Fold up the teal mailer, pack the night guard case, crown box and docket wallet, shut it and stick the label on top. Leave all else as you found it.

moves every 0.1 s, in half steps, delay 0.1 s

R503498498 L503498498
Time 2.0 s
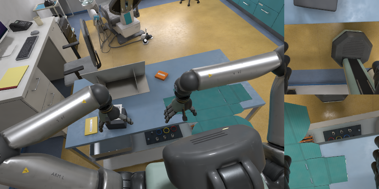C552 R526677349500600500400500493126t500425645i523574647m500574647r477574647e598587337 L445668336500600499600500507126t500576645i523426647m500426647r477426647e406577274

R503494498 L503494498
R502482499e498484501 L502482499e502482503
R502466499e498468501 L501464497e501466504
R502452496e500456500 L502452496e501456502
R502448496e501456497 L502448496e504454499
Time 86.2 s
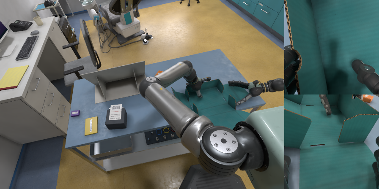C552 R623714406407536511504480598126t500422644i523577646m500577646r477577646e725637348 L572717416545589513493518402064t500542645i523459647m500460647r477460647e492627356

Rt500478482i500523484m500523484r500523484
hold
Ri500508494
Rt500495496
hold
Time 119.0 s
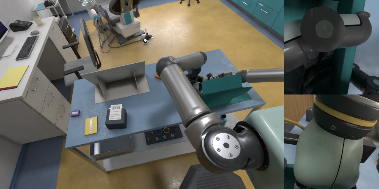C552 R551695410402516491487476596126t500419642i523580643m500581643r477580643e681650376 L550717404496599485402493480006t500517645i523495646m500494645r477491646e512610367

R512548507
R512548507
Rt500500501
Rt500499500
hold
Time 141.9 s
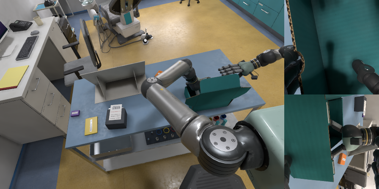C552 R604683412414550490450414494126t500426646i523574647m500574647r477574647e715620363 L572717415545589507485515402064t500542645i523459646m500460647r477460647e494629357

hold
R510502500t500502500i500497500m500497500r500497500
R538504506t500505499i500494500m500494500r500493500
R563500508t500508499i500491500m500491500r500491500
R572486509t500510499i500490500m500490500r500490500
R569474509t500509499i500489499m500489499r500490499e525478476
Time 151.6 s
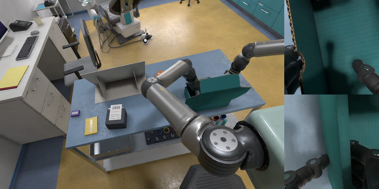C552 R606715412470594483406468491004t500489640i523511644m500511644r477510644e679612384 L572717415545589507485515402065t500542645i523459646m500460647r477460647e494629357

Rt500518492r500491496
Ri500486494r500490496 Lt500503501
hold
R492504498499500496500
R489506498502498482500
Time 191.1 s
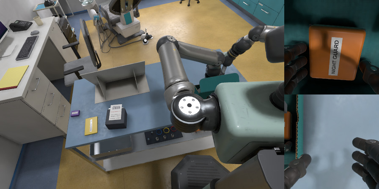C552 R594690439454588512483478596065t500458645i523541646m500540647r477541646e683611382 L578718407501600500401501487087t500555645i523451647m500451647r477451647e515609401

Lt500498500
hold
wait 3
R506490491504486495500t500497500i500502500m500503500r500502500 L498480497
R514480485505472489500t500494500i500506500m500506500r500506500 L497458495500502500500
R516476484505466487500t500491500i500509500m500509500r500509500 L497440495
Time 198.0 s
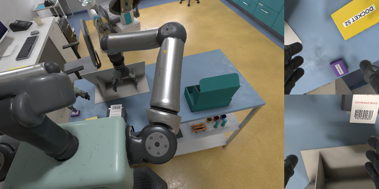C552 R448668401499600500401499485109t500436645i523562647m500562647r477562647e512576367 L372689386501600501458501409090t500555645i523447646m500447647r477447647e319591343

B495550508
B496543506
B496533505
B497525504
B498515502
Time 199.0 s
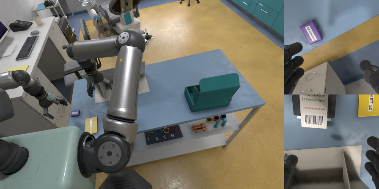C552 R416668396499600500402499483109t500436645i523562647m500562647r477562647e481576363 L340688379500600501461501408090t500555645i523447646m500447647r477447647e288591333

hold
hold
hold
hold
L521504513500484500500t500497500i500503500m500502500r500502500
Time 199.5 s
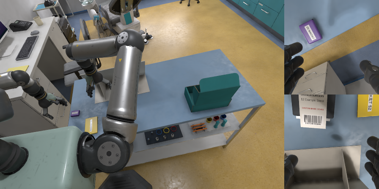C552 R415668396499600500402499482109t500436645i523562647m500562647r477562647e480576363 L340689378501600501461501408090t500555645i523447646m500447647r477447647e288591333

L540510526500468500500t500494500i500506500m500506500r500506500
L546512532500464500500m500509500r500509500
L546512532500464500500i500506500m500505500r500505500
L546514532502462499500i500505500m500505500r500505500
L544516528503466501500i500505500m500503500r500503500
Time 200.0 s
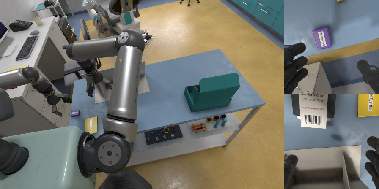C552 R416668396499600500402499482109t500436645i523562647m500562647r477562647e480576363 L348691385500600500486500401078t500550645i523453646m500454647r477454647e296594341

L535526522501472502500t500498500m500503500r500503500
L523538516500480500500t500496500e531522525
L513554508502488499500t500495500
L506558501t500498500i500502500m500501500r500501500
L501538497t500495500i500504500m500504500r500504500
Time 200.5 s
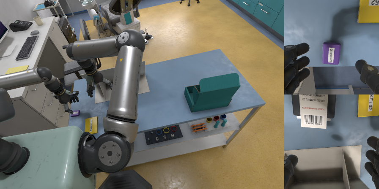C552 R416668396499600500402499482109t500436645i523562647m500562647r477562647e480576363 L356701392500600501509501400072t500547645i523457646m500457647r477457647e305600348

Lt500499500i500501500m500501500r500501500
L501500497t500498500i500499500
hold
Lm500499500r500499500
Lm500499500
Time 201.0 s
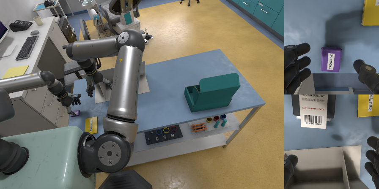C552 R416668396499600500402499482109t500436645i523562647m500562647r477562647e480576363 L356706391500600501509501400068t500544645i523458646m500459647r477459647e305603349

hold
L500498500
hold
hold
hold
L481514496
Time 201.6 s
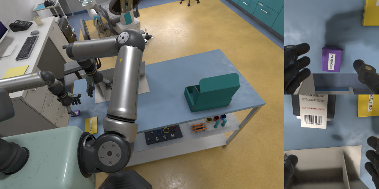C552 R416668396499600500402499482109t500436645i523562647m500562647r477562647e480576363 L356706392500600501509501400068t500544645i523458646m500458647r477458647e305603349

L462528494
L461534495
L470534499
L484536498
L496534498e506516505
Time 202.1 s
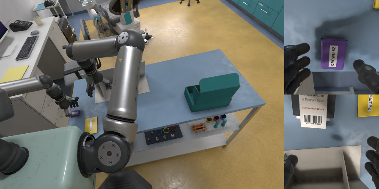C552 R415668396499600500402499482109t500436645i523562647m500562647r477562647e480576363 L348714391500600501509501400068t500544645i523458646m500458647r477458647e301607347

L501520497
hold
hold
L501498497
hold
L502502499
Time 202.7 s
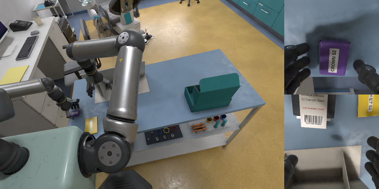C552 R416668396499600500402499482109t500436645i523562647m500562647r477562647e480576363 L348718391500600501509501400068t500544645i523458646m500458647r477458647e301609348

L502506499
L501508497
L501506497
L501506497
L501498497
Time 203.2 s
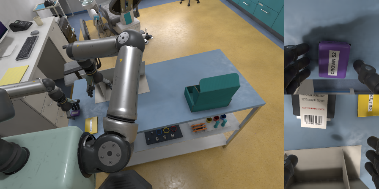C552 R416668396499600500402499482109t500436645i523562647m500562647r477562647e480576363 L348720391500600501509501400068t500544645i523458646m500458647r477458647e302610348

hold
hold
hold
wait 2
L500496500t500497500i500503500m500502500r500502500
L500494500t500495500i500505500m500505500r500505500
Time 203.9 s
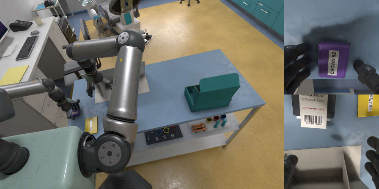C552 R416668396499600500402499482109t500436645i523562647m500562647r477562647e480576363 L348720391500600501509501400068t500544645i523458646m500458647r477458647e302610348

L502494499t500495500
Lt500495500i500505500m500505500r500505500
Lt500495500i500505500m500505500r500505500
L501498497t500495500i500505500m500505500r500505500
Lt500495500i500505500m500505500r500505500
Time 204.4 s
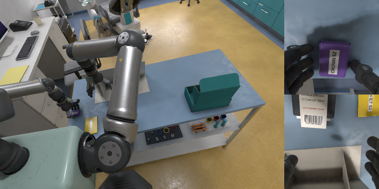C552 R416668396499600500402499482109t500436645i523562647m500562647r477562647e480576363 L348719391500600501509501400056t500538645i523465646m500464647r477465647e301610348

Lt500495500i500505500m500505500r500505500
Lt500495500i500505500m500505500r500505500
Lt500495500i500505500m500505500r500505500
Lt500495500i500505500m500505500r500505500
Lt500500501i500505500m500505500r500505500
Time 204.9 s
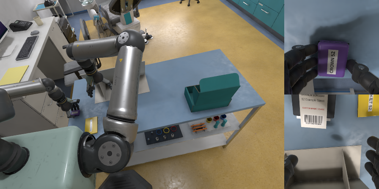C552 R416668396499600500402499482109t500436645i523562647m500562647r477562647e480576363 L348719391500600501509501400044t500532645i523471647m500470647r477471647e301610348

Lt500499500i500501500m500501500r500501500
Lt500494498i500501499m500502499r500502499
Lt500489497i500502499m500502499r500503499
Lt500488497i500504499m500504499r500504499
Li500505499m500505499r500505499
Li500506499
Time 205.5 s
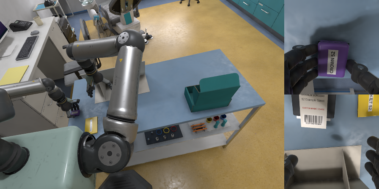C552 R416668396499600500402499482109t500436645i523562647m500562647r477562647e480576363 L348719391500600501509501400041t500530645i523472646m500472647r477472647e301610348

Lt500491498
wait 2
L501480497500498500500
L499462496
L499444496
L499436491501502497500
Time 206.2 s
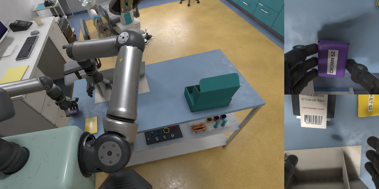C552 R416668396499600500402499482109t500436645i523562647m500562647r477562647e480576363 L348714391500600501510501401041t500530645i523472646m500472647r477472647e300608347

L501438473503508491500
L499448452505514482500e443478452
L498454436506518477500e425484433
L499462428506522474500e420498421
L500464425507522471500e424508414
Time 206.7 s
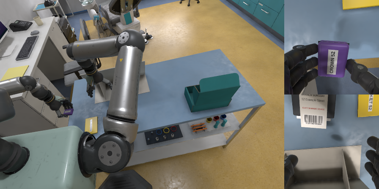C552 R416668396499600500402499482109t500436645i523562647m500562647r477562647e480576363 L348699380515599505499505400041t500530645i523472646m500472647r477472647e287601336

R501500497e491490497 L500464425506522469500
R494504492e485484496 L501464427507522471500
R485512481e483492500 L500468430506522474500
R472524466 L501480456503514483500
R461534457 L502492484
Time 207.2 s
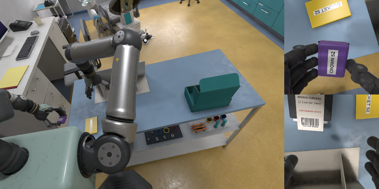C552 R413670393499600500402499483109t500436645i523562647m500562647r477562647e478574363 L349690361541591506482514403041t500530645i523472646m500472647r477472647e268604310

R451542449
R443548442
R440550437 L502498499500500500500
R441546434501500502500
R441548434e440528512
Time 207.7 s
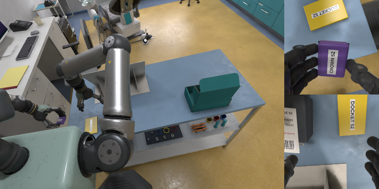C552 R397683378500600500402500483109t500436645i523562647m500562647r477562647e467581367 L349690361542591505481514403041t500530645i523472646m500472647r477472647e267605308

R445550441e440540512
R460554455e454552514
R474558469e465550512
R489562483e471540507
R497560492
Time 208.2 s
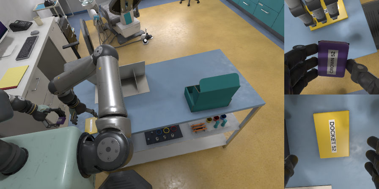C552 R385698366499600500402499483109t500436645i523562647m500562647r477562647e453592370 L349690361542591505481514403041t500530645i523472646m500472647r477472647e267605308

R501536497501498502500
R503510498
hold
hold
hold
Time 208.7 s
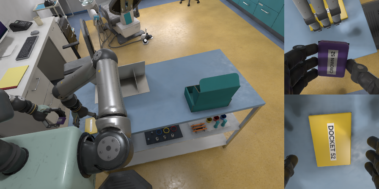C552 R385705366499600500402499482109t500436645i523562647m500562647r477562647e450597371 L349690360542591505481514403041t500530645i523472646m500472647r477472647e267605308

hold
R503498501
hold
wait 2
R498514516
R493530532
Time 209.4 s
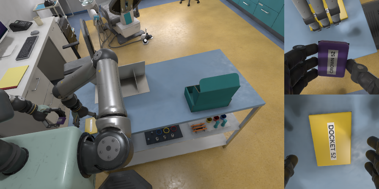C552 R385705366499600500402499482109t500436645i523562647m500562647r477562647e451597371 L349690361542591505481514403041t500530645i523472646m500472647r477472647e267605308

R493534529
R496534519
R498536508
R501534502
R502518499 L503498498
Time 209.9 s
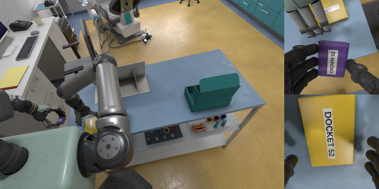C552 R383714373499600500402499482109t500436645i523562647m500562647r477562647e448604372 L349690361542591505481514403041t500530645i523472646m500472647r477472647e267605308

hold
hold
hold
R502500499
R502504499
R503508498
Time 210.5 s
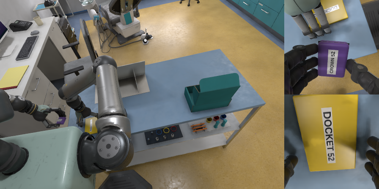C552 R383717373499600500402499482109t500436645i523562647m500562647r477562647e447606372 L349690361542591505481514403041t500530645i523472646m500472647r477472647e267605308

R503508498
R502508499
R501508497
R501508497
R503498498
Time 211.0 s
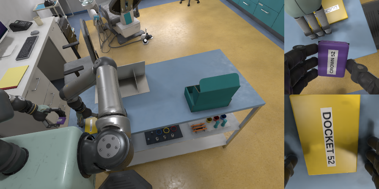C552 R383719373499600500402499482110t500435645i523562647m500562647r477562647e447607372 L349690360542591505481514403041t500530645i523472646m500472647r477472647e267605308

R503498498t500501500
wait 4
Rt500503500i500497500m500498500r500498500
R502500499t500505500i500495500m500496500r500496500
Rr500496500
Ri500495500m500496500r500496500
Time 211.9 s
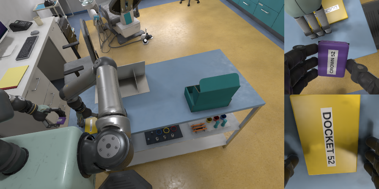C552 R383719373499600500402499482104t500438645i523559647m500560647r477559647e447607372 L349690361542591505481514403041t500530645i523472646m500472647r477472647e267605308

Rt500503500i500495500m500496500r500496500
Rt500503500i500495500m500495500r500495500
Rt500503500i500495500m500495500r500495500
Rt500504500i500495500m500495500r500495500
Rt500504500i500494500m500495500r500495500
Rt500504500i500494500m500495500r500495500
Rt500504500i500494500m500495500r500495500
Rt500504500i500494500m500495500r500495500
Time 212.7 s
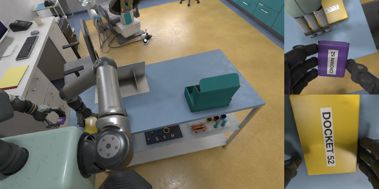C552 R383719373499600500402499482092t500443645i523550646m500552646r477552646e447607372 L349690361542591505481514403041t500530645i523472646m500472647r477472647e267605308

Rt500504500i500494500m500494500r500495500
Rt500505500i500494500m500494500r500495500
Rt500500501i500499500m500494500r500495500
Rm500494500r500494500
Rt500503500i500499500m500499500r500499500
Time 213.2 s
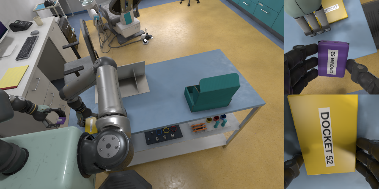C552 R383719373499600500402499482083t500445645i523546646m500546646r477546646e447607372 L349690361542591505481514403041t500530645i523472646m500472647r477472647e267605308

Rt500509500i500497500m500499500r500499500
Rt500513500i500495500m500497500r500498500
Rt500513500i500493500m500495500r500496500
Rt500513500i500492500m500493500r500493500
R502492496
R502478496
R503458498
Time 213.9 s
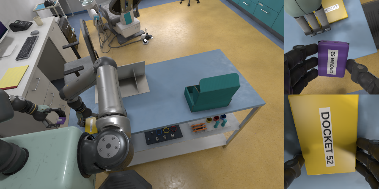C552 R383718373499600500402499482081t500447645i523545646m500546646r477546646e447607372 L349690361542591505481514403041t500530645i523472646m500472647r477472647e267605308

R503444498
R500434500
R499428506500498500500
R494432519498494501500e500454490
R484442537497492499500
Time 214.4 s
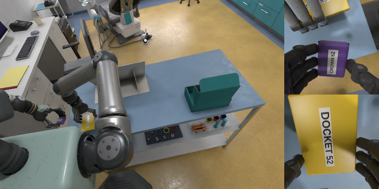C552 R383705373499600500402499482081t500447645i523545646m500545646r477546646e450598372 L349690361542591505481514403041t500530645i523472646m500472647r477472647e267605308

R478452556499488498500
R472462570500484500500
R477472559500486500500
R490486528
hold
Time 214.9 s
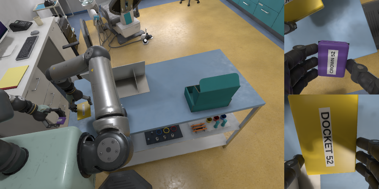C552 R377692387499600499404499471081t500447645i523545646m500545646r477546646e444591369 L349690361542591505481514403041t500530645i523472646m500472647r477472647e267605308

hold
hold
hold
hold
B501494499
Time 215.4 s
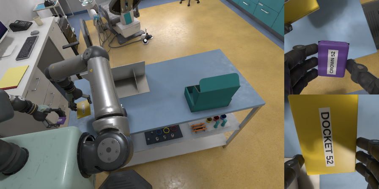C552 R377691389499600499405499470081t500447645i523545646m500545646r477546646e444591368 L349690361542591505481514403041t500530645i523472646m500472647r477472647e267605308

B502482496
B503470494
B504458492
B505450490
B505443488
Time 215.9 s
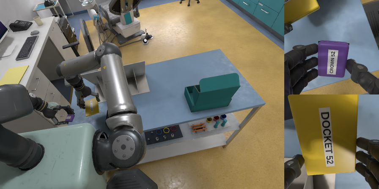C552 R394691393499600499404499472081t500447645i523545646m500545646r477546646e458591370 L365690365542591504479514403041t500530645i523472646m500472647r477472647e280605313

B506438488
B506436488
B506437487
B506440487
B505446489
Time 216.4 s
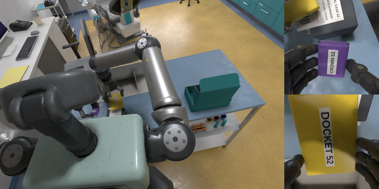C552 R433691400499600499403499476081t500447645i523545646m500545646r477546646e495591374 L404690373542591502474514404041t500530645i523472646m500472647r477472647e315605325

B504455491
B503465493
B503476495
B501489498
B501493498
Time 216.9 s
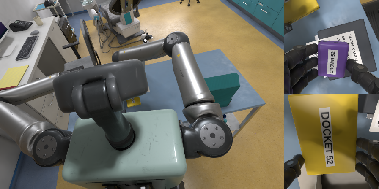C552 R456691403498600499402498479081t500447645i523545646m500545646r477546646e520591376 L426689377542591501472514405041t500530645i523472646m500472647r477472647e339605332

B503487497
B505475495
B507463493
B510452490
B511445489
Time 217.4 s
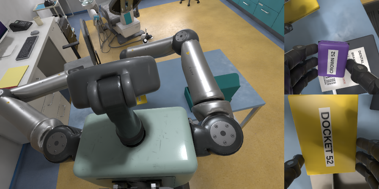C552 R471691406499600499402499481081t500447645i523545646m500545646r477546646e533591378 L440690381542591500470514406041t500530645i523472646m500472647r477472647e351605338

B511440488
B512438488
B512438488
B511441488
B511446488
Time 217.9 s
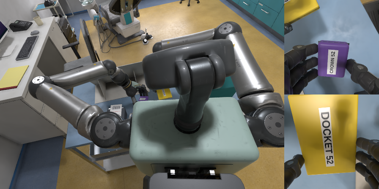C552 R510691413499600499401499485081t500447645i523545646m500545646r477546646e570591382 L479690389542591498466514407041t500530645i523472646m500472647r477472647e386605349

B510453490
B507462493
B505474495
B503487497
hold
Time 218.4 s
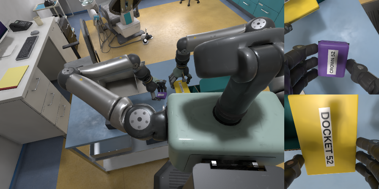C552 R537691416498600499401498488081t500447645i523545646m500545646r477546646e597591383 L504689394541591497463514408041t500530645i523472646m500472647r477472647e412605357

hold
hold
hold
hold
R542502512
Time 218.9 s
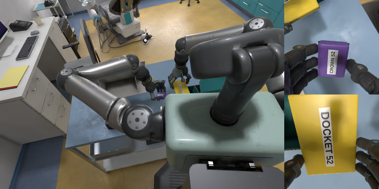C552 R535691416499600499401499488081t500447645i523545646m500545646r477546646e597591383 L502690394542591497463514408041t500530645i523472646m500472647r477472647e413605357

R574504527 L501498497
R588506527
R588506520501500502500
R591504506e566494491
R592504493
